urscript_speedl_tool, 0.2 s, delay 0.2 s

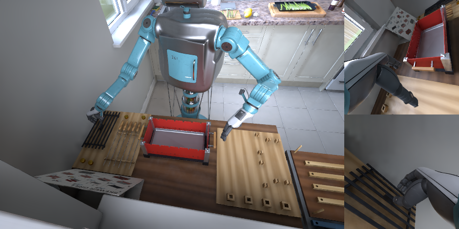R -534 810 658, -8 100 2, -98 -9 17, 26, tips 15 26 124, 22 68 126, 4 67 126. L 236 704 471, 0 100 0, 81 0 58, 96, tips 15 13 123, 21 -104 125, 4 -106 125. Base. Camera 921, -6 76 64, 100 8 0

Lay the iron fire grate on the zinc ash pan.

speedl(in_tool([0.001, -0.001, 0.005, 0.00, 0.00, 0.00]), a=5) # right
rq_move(185) # right
set_thumb([0.000, 0.000, 0.000]) # right
set_index([0.000, 0.000, 0.000]) # right
set_middle([0.000, 0.000, 0.000]) # right
speedl(in_tool([0.000, 0.000, 0.000, 0.00, 0.00, 0.00]), a=5) # left
rq_move(0) # left
set_thumb([0.000, 0.000, 0.000]) # left
set_index([0.000, 0.000, 0.000]) # left
set_middle([0.000, 0.000, 0.000]) # left
set_base([0.000, 0.000, 0.00])
